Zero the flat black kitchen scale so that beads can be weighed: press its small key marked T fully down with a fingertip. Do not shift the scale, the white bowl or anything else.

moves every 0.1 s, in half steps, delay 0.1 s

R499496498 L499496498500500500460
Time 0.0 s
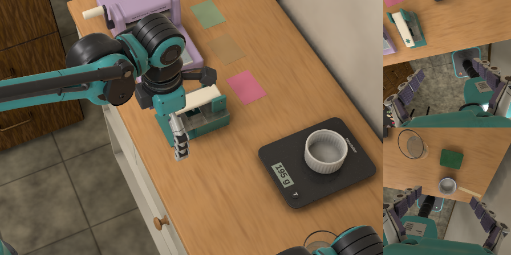C557 R548760333495600498543500410116e459657288 L479750413501600500541500409116e398651359

L512498497500500500460
L533502496500500500460
L564508493500500500460
L592514493500500500460
L614522491500500500460
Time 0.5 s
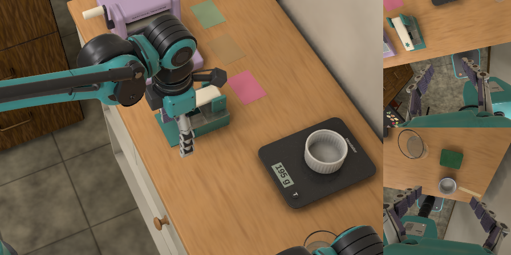C557 R548760333495600498543500410116e459657288 L490752412500600500541500409051e404652362

R497498499 L627530489500500500460
L632538489499500498460
L635544490
L632552489501500497500
L629558488
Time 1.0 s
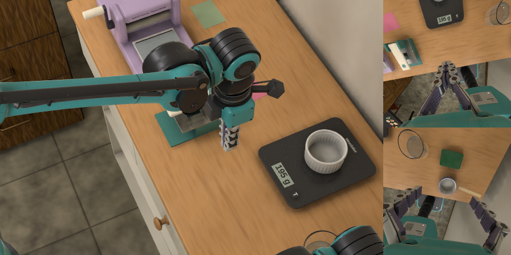C557 R548760333495600498543500410116e459657288 L516760410500600500541500409000e425659370

L625566489
L620576489
L609586489
L595594490
L576592493
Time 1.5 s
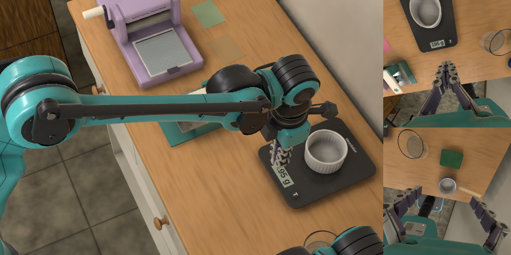C557 R548760333495600498543500410116e459657288 L538777408500600500541500409000e446673375

L555582494
L534564498
L518542498
L509522499
L502508499
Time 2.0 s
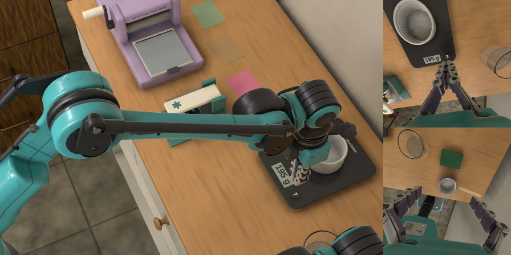C557 R548760333495600498543500410116e459657288 L544788407500600500541500409000e455682377

hold
hold
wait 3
L497494499
hold
L497494499
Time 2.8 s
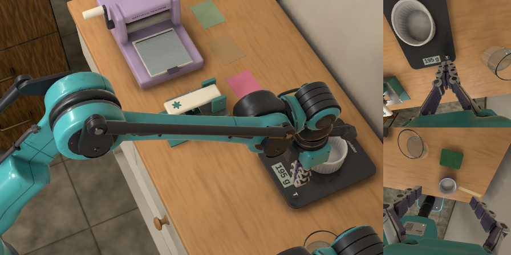C557 R548760333495600498543500410116e459657288 L545788407501600500541500409000e455682377

hold
hold
L497518499
L496542500
L496562500
L498568501
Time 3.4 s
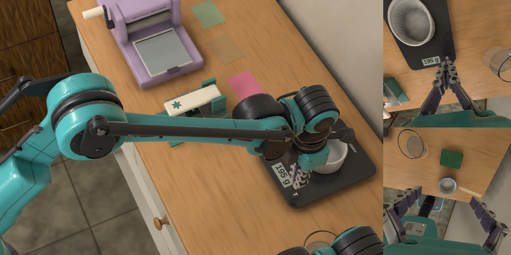C557 R548760333495600498543500410116e459657288 L544795407501600500541500409000e457684378

L497560499
L497546499
L497534499
L497524499
hold
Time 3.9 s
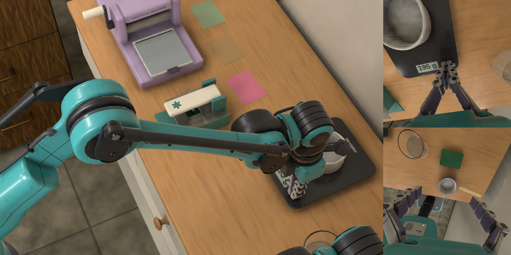C557 R548760333495600498543500410116e459657288 L544803407501600500541500409000e460689379

hold
hold
R500498500
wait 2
L497490499
L497472499
L494448499
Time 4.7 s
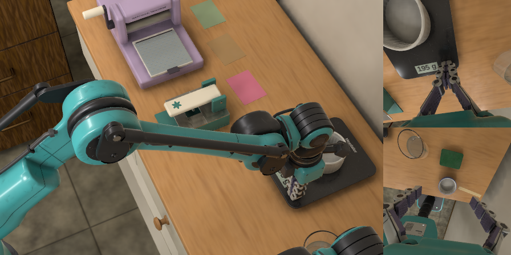C557 R548761333495600498543500410116e459657288 L544803407501600500541500409000e460688379

L491428496500500500540
L484412493500500500540
L478404490500500500540
L474410488500500500540
L470420486500500500540
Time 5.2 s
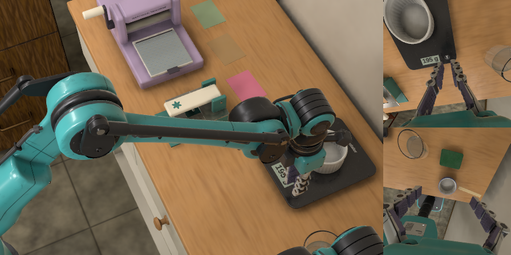C557 R548760333495600498543500410116e459657288 L542789407501600500541500409044e453679376

L473438486500500500540
L477452489500500500540
L484470493500500500533
hold
hold
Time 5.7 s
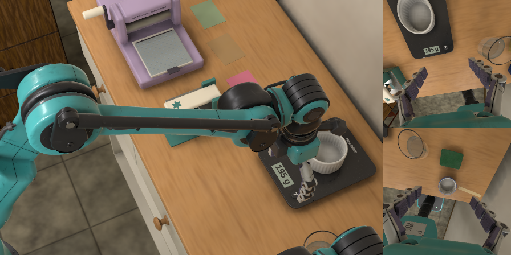C557 R548760333495600498543500410116e459657288 L538778405501600500541500409116e447673374

hold
hold
hold
hold
hold
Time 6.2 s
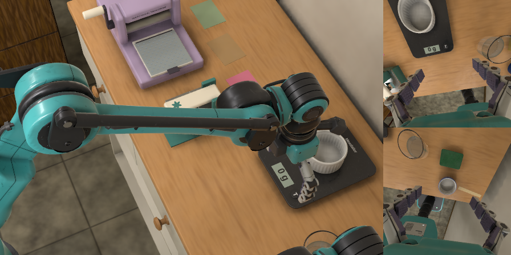C557 R548760333495600498543500410116e459657288 L537778405501600500541500409116e447673374

hold
hold
hold
hold
hold
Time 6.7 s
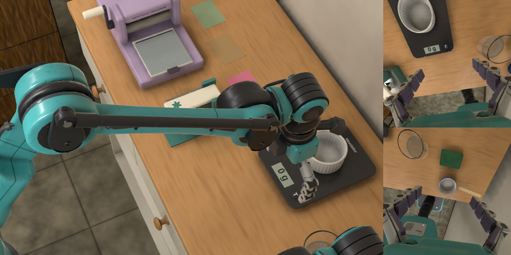C557 R548760333495600498543500410116e459657288 L537778405500600500541500409116e447673374

done
